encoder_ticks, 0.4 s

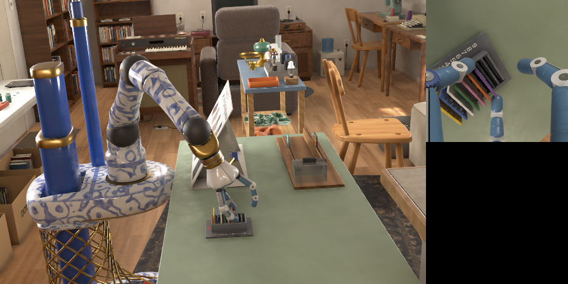R joints 72 37 12 82 18 50 -8, 393 -485 61, 41 -3 -91, 38 -90 20, 62, tips 0 -40 147, 33 19 147, -34 20 147. Torso joints 402. Base. Camera 221 -1841 721, 8 94 -32, 99 -10 -6
2866,2465,2181,2985,2248,2616,1953,62,0,-40,147,33,19,147,-34,20,147,402,0,0,2048

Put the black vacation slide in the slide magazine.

2866,2465,2181,2984,2248,2616,1953,68,0,-42,147,36,20,146,-36,21,147,402,0,0,2048
